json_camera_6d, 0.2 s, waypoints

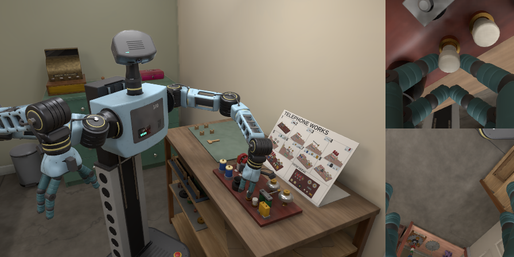R -313 170 659, 1 91 42, 53 -36 77, 112, tips 19 -66 131, 19 66 131, -19 66 131, -19 -66 131. L 216 258 1067, -17 86 48, -30 42 -86, 16, tips 18 15 131, 19 -17 131, -19 -7 127, -19 6 127. Base. Camera 735, -1 -91 -41
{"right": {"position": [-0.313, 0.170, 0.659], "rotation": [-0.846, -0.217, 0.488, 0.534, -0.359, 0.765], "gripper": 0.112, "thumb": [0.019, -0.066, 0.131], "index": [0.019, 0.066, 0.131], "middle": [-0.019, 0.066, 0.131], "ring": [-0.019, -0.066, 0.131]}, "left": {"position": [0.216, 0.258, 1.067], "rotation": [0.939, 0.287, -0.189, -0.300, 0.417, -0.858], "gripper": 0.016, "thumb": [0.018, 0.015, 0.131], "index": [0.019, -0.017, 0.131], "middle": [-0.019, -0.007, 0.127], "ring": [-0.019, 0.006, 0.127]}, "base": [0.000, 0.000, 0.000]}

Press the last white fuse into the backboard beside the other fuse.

{"right": {"position": [-0.312, 0.170, 0.660], "rotation": [-0.845, -0.213, 0.491, 0.535, -0.353, 0.768], "gripper": 0.112, "thumb": [0.019, -0.066, 0.131], "index": [0.019, 0.066, 0.131], "middle": [-0.019, 0.066, 0.131], "ring": [-0.019, -0.066, 0.131]}, "left": {"position": [0.216, 0.266, 1.072], "rotation": [0.939, 0.290, -0.187, -0.301, 0.424, -0.854], "gripper": 0.000, "thumb": [0.018, -0.017, 0.112], "index": [0.019, 0.029, 0.096], "middle": [-0.019, 0.027, 0.101], "ring": [-0.019, -0.026, 0.101]}, "base": [0.001, 0.000, 0.000]}
